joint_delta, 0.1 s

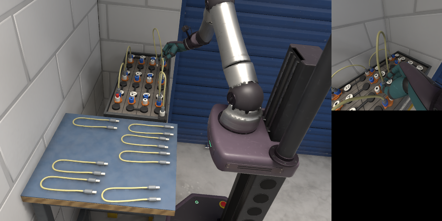R joints 67 50 -17 85 85 59 -63, 353 -511 139, 56 41 -72, 57 -82 -3, 2, tips 16 35 124, 17 59 125, 7 45 63, -10 43 56, -22 42 51. Torso joints 717. Base. Camera 331 764 792, -1 -79 -61, -99 -5 9

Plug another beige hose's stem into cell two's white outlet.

R546585532458538529438498t502518494i503482493m500500500r500500500l500500500
